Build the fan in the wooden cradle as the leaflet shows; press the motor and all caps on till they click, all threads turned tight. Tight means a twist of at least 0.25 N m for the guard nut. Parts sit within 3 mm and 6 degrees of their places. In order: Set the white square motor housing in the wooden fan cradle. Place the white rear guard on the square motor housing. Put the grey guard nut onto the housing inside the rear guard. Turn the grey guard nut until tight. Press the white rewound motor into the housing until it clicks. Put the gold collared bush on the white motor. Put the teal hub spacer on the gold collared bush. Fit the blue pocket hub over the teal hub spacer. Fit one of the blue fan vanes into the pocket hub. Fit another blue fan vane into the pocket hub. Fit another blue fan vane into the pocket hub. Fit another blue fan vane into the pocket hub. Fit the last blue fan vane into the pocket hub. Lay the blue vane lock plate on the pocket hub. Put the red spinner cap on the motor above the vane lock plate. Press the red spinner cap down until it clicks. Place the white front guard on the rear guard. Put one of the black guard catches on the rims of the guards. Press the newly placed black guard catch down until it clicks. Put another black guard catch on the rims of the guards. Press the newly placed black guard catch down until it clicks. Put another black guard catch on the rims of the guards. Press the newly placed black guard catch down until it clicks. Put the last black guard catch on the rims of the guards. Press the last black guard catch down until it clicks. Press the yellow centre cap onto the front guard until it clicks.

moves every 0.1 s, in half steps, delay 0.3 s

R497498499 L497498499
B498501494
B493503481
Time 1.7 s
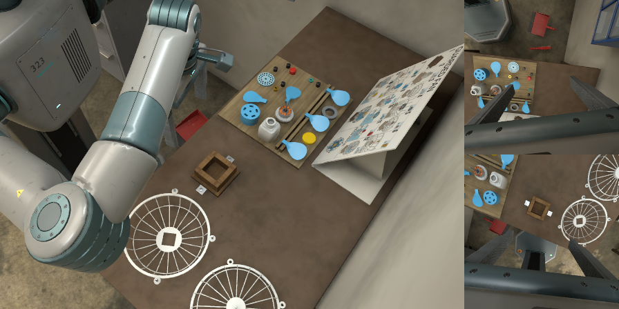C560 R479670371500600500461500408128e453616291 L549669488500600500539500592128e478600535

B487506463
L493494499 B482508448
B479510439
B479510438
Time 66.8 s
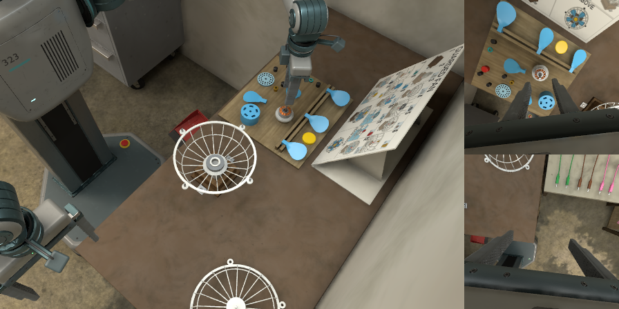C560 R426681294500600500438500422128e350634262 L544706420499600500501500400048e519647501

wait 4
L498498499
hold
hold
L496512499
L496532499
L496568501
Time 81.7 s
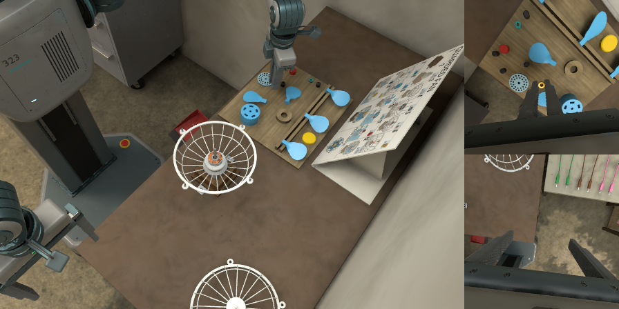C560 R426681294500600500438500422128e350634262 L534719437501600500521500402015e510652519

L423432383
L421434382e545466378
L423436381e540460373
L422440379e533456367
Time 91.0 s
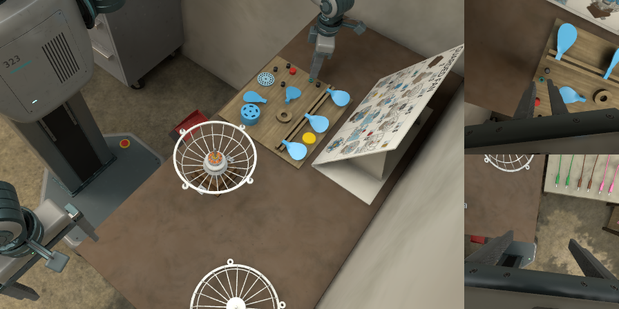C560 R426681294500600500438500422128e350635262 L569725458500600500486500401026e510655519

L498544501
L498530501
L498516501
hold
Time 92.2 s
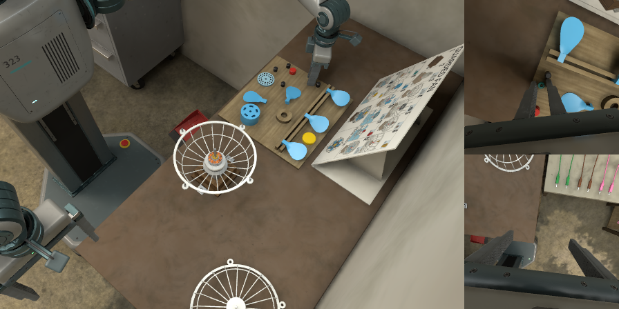C560 R426681294500600500438500422128e350635262 L569735457500600500485500401018e510657518

L498498501500500500496
hold
hold
hold
L498482501
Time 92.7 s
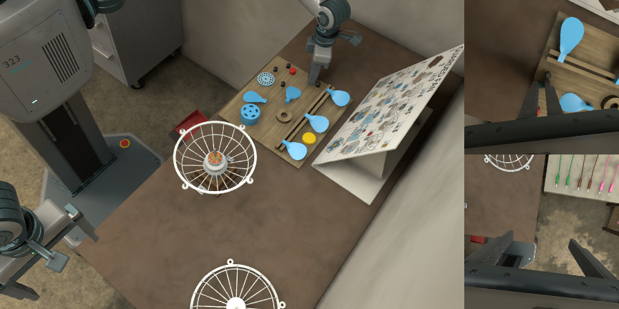C560 R426681294500600500438500422128e350635262 L569735457500600500485500401015e510657518

L495466497
L480442481499498498500
L460426458500496500500
Re502504499 L436426431500494500500e510478485
L419432409500494500500e517478472
L407444398500492500500e521480465
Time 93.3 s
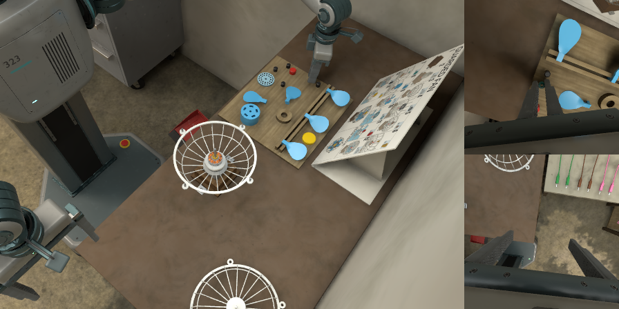C560 R426681294500600500438500422128e350635262 L569731457500600500485500401015e510656519

L401446392501492502500
L400450390501492502500
L399448390501492502500
L400450390500492500500
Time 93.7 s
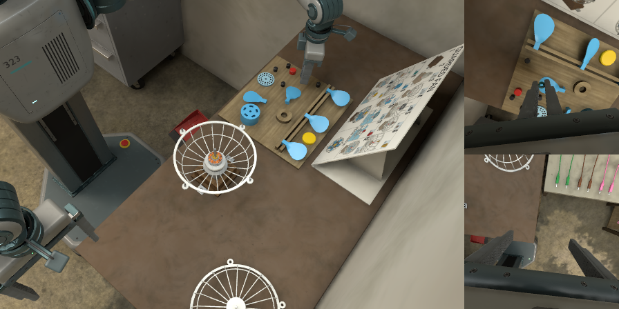C560 R426681294500600500438500422128e350635262 L556719442501600500489500401015e513653515

L399448390498492501500e534478423
L399450390499492502500e534474417
L401448392499490502500e533468407
L400452390501490502500
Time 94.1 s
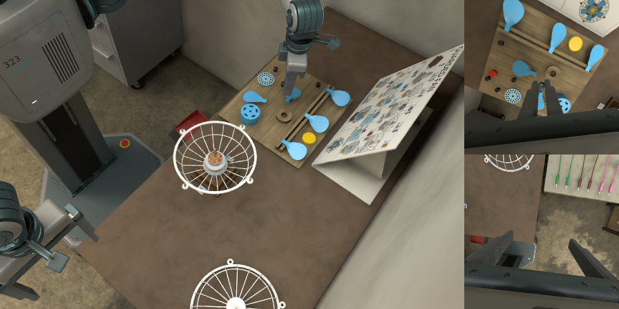C560 R426681294500600500438500422128e350635262 L541712425501600500494501400015e518650505

L400454390500492500500
L398458388500492500500
L396462389500492500500
L396468389498490501500e515472368
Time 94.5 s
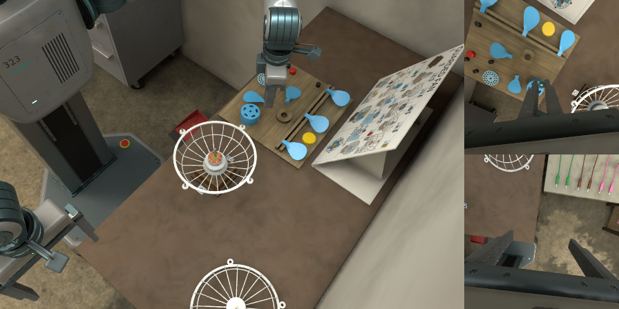C560 R426681294500600500438500422128e350635262 L525704407500600500499500400015e523645489

L396474389498492501500e508470366
L400478390498492501500e502470366
L407482398499492502500e495474372
L424486418
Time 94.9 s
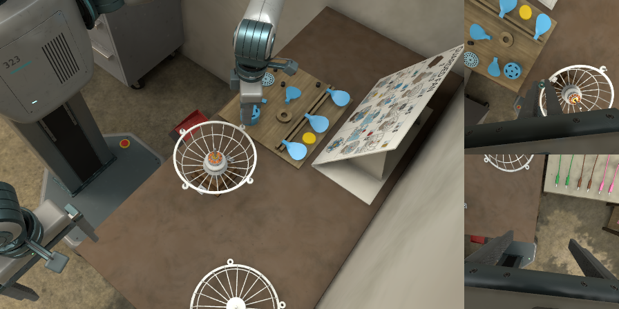C560 R426681294500600500438500422128e350635262 L509698389500600500504500400015e526641469

L443490442498494501500
L468494468
L485496486500498500500
hold
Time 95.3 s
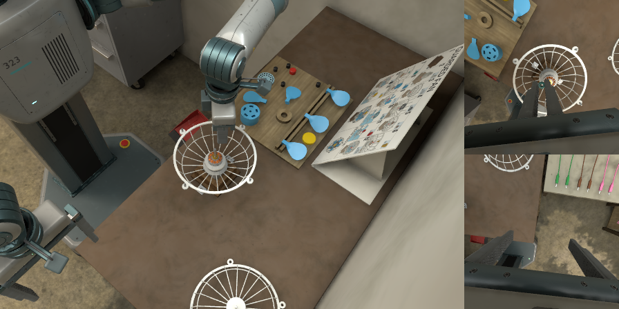C560 R426681294500600500438500422128e350635262 L497696375500600500508500400015e525637454

hold
hold
hold
hold
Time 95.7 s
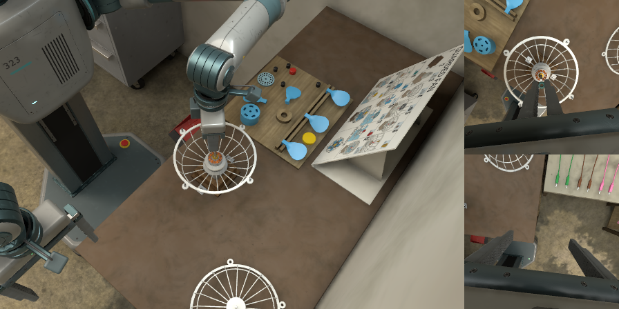C560 R426681294500600500438500422128e350635262 L493695371500600500509500400015e524636449

hold
L499500504
L500500506
hold
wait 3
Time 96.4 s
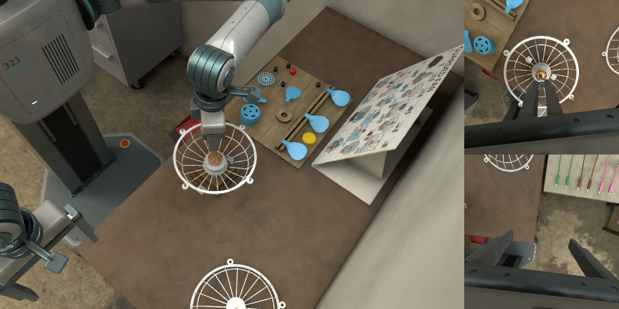C560 R426681294500600500438500422128e350635262 L493695371500600500509500400015e525636449

L502506501498500501500
L505514503
L505522503
L505524503
L501522502
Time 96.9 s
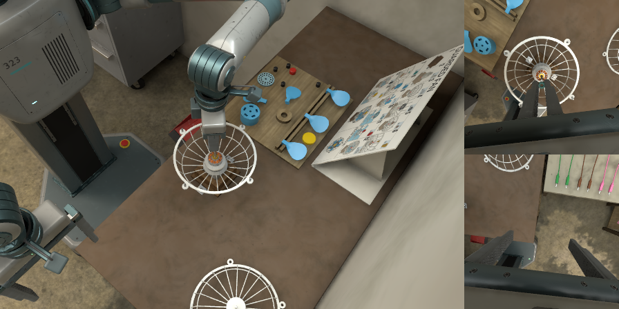C560 R426681294500600500438500422128e350635262 L493696371500600500509500400015e525637449

L501522502
L499524502
L499532502
L499540502
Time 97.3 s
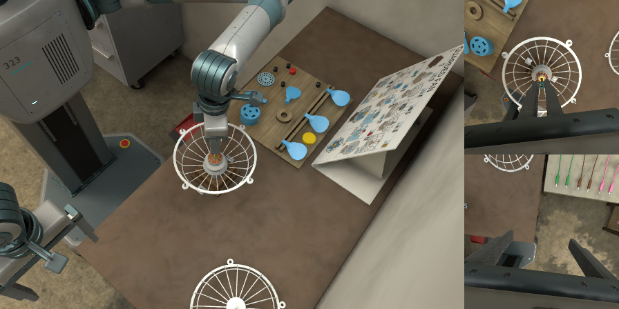C560 R426681294500600500438500422128e350635262 L494700371499600500509500400015e525640450

L499544502
L499540502
L499530502
hold
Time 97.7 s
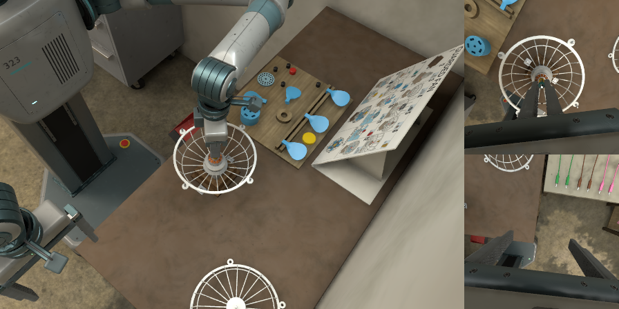C560 R426681294500600500438500422128e350635262 L494705371499600500509500400015e525642450

hold
hold
hold
L499498502500500500510
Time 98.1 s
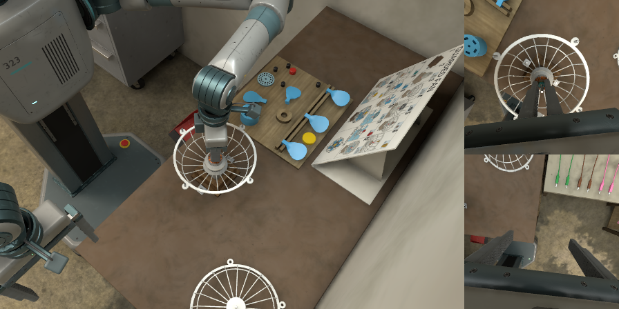C560 R426681294500600500438500422128e350635262 L494710371499600500509500400015e526646450

L499498502500500500508
hold
hold
hold
L500486500
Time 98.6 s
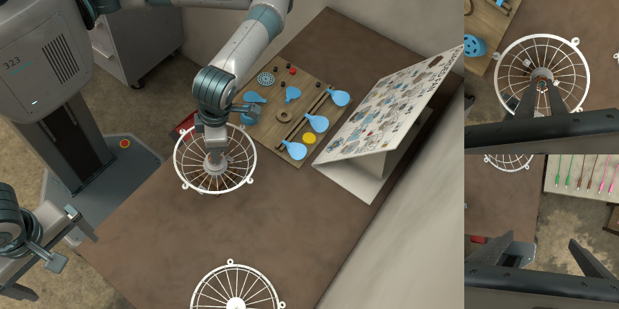C560 R426681294500600500438500422128e350635262 L494710371499600500509500400023e526646450

L501468502
L503438510
L509416524e496450522
L525422557500502500500
L543446589
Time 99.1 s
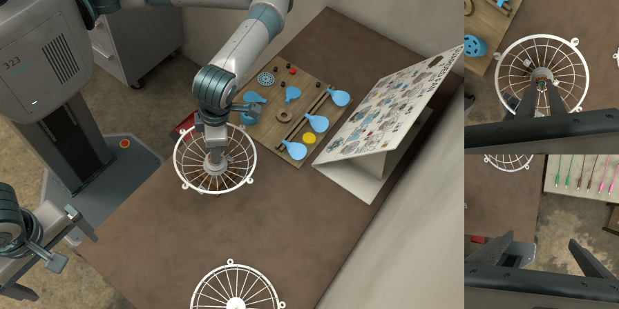C560 R426681294500600500438500422128e350635262 L494708371499600500509500400023e526645450

L558478616500504500500
L563500629500504500540
L567514633502506499540
L564524631502506499533e481528641
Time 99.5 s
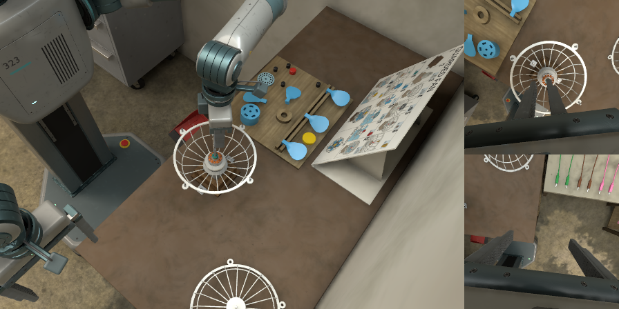C560 R425681294500600500438500422128e350635262 L498697380500600499508499400023e526639463

L560542624e475530635
L555562615502504499500
L546582599
L539590580
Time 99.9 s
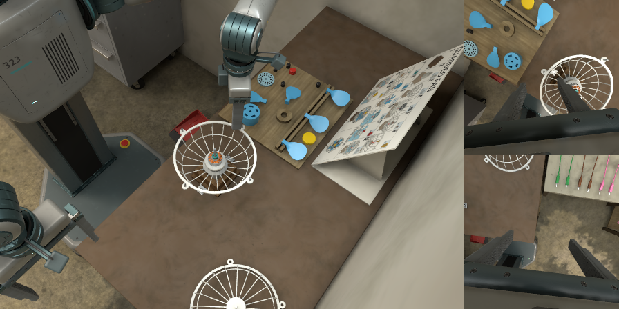C560 R426681294500600500438500422128e350635262 L509699400500600499505499400070e523643486

L528578558
L518558540
L509534522499502498500
hold
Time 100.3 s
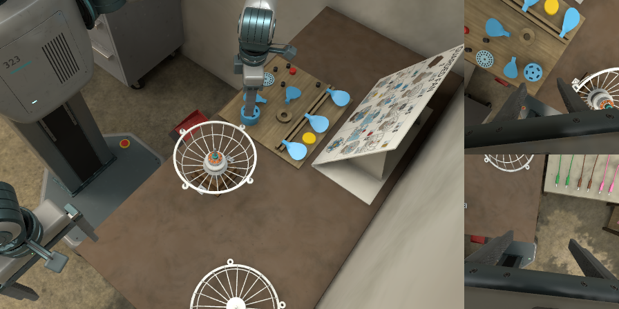C560 R426681294500600500438500422128e350635262 L516710414499600500504500400070e520648499

hold
L498500501500500500500
L498498501
hold
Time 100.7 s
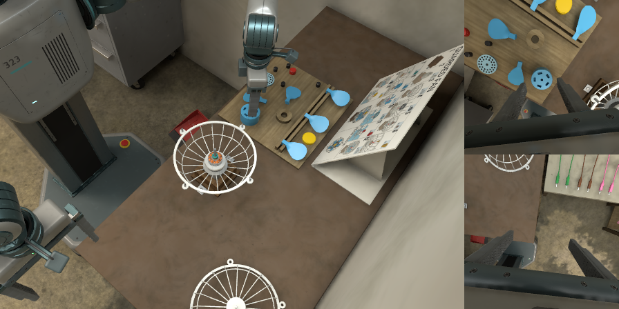C560 R426681294500600500438500422128e350635262 L519717419500600500503500400070e518652504

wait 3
L498496499
hold
hold
L498498499
hold
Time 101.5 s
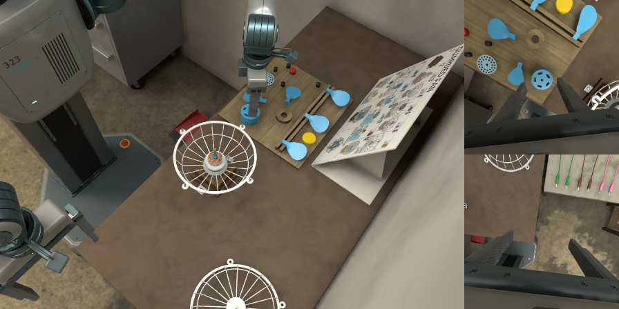C560 R426681294500600500438500422128e350635262 L519717419500600500503500400070e518652504

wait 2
L498512501
L498528501
L498550501
L498560501
L498554501
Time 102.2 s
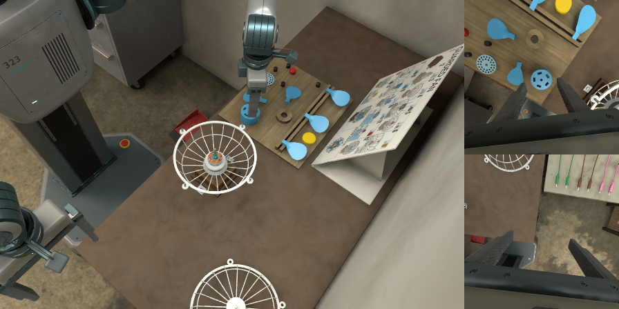C560 R426681294500600500438500422128e350635262 L518718419500600500503500400070e518652504

L499538502
L498520501
L498508501
hold
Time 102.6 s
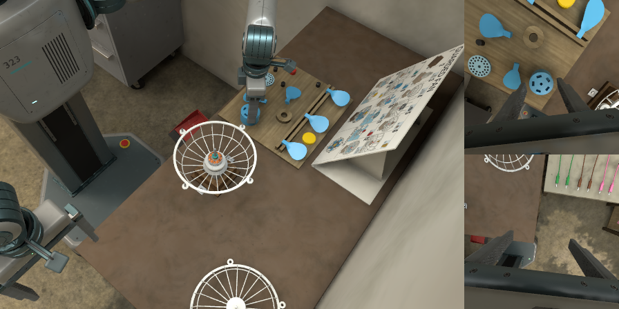C560 R426681294500600500438500422128e350635262 L518727419499600500503500400070e518656504

hold
L498498501500500500460
L498498501500500500460
L498498501500500500460
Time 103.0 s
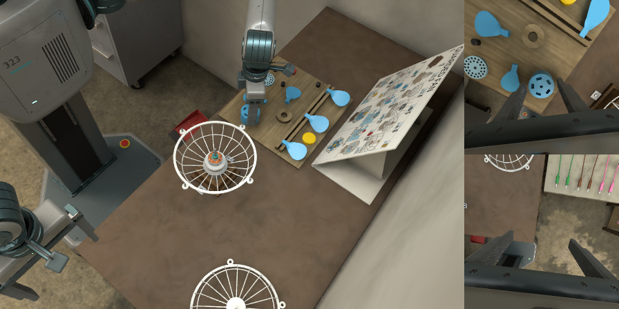C560 R426681294500600500438500422128e350635262 L518729419500600500503500400070e518657504

L498498501500500500490
L498498501500500500490
L498498501500500500490
hold
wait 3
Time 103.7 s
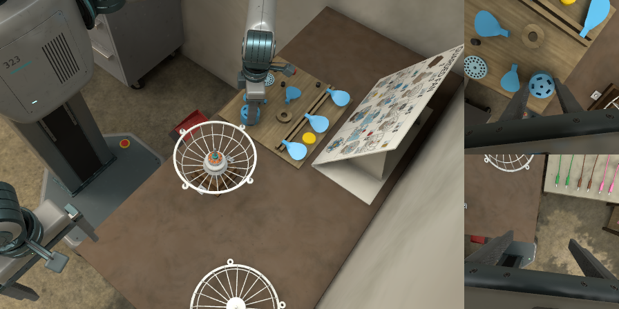C560 R426681294500600500438500422128e350635262 L518729419500600500503500400057e518657504

hold
L498484501
L498464499
Re502502499 L491432490e506470486
L482402476
L471382459500498500500
L462372442502496499500
L453374426502494499500
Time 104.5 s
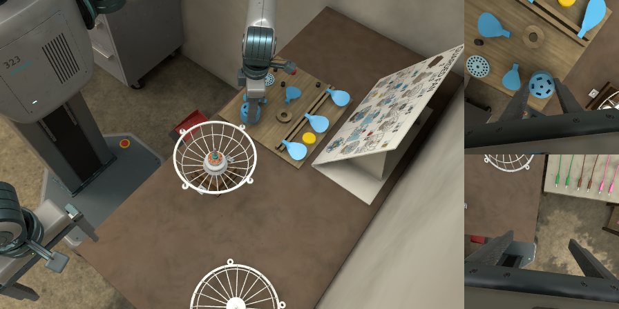C560 R426681294500600500438500422128e350635262 L518723418500600500503500400057e518653503

L446382416500494500500e525436395
L437402402500494500500e523438382
L428424392500492500500
L423446381500492500500
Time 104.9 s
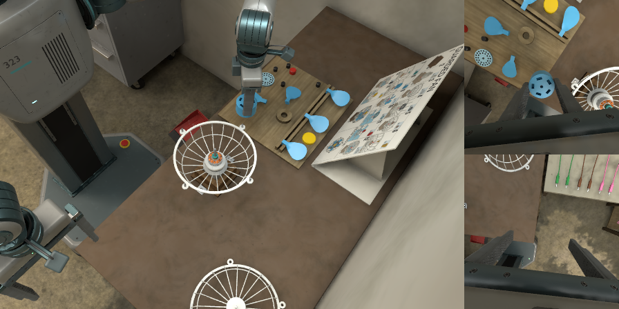C560 R426681294500600500438500422128e350635262 L512704409500600500505500400057e522645490

L419462374500490500500
L419476376498492501500e499468350
L423484383498492501500e494476362
L440492409498494501500e491482392
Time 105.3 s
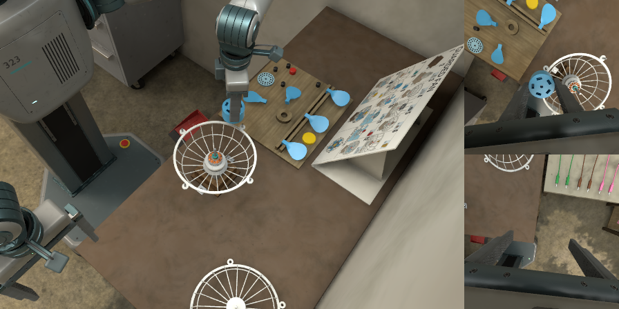C560 R426681294500600500438500422128e350635262 L503693394500600501509501400057e525638475

L458496437498494501500
L475500466
L486500481
hold
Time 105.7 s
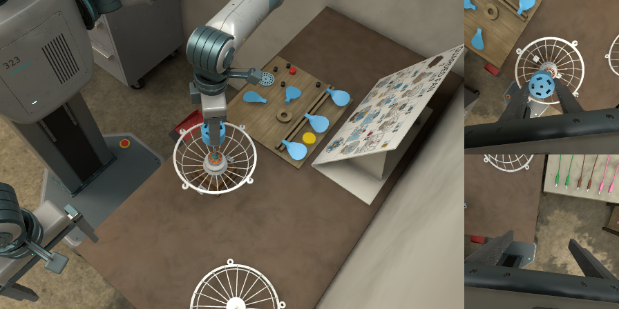C560 R426681294500600500438500422128e350635262 L492690375500600501513501401057e524633452

hold
hold
hold
hold
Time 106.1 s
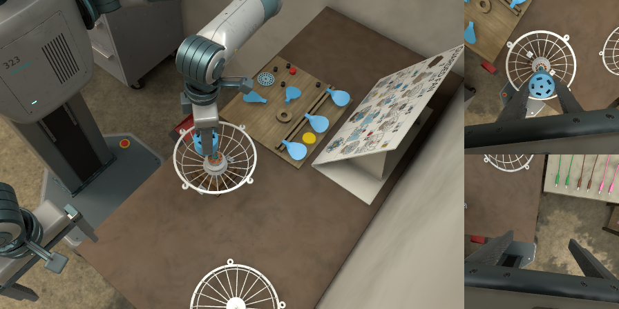C560 R426681294500600500438500422128e350635262 L488690370500600500515500401057e523632447

hold
hold
L499498504
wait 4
L512502505
